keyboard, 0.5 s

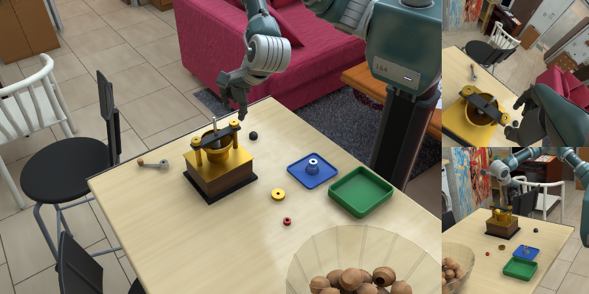R -6 588 777, 0 100 0, -59 0 81, 21, tips 15 22 124, 15 72 125, 6 44 74, -10 40 66, -22 39 60. Camera 796, -5 67 74, 100 7 0

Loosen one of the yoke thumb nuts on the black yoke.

> a3 f7 w3
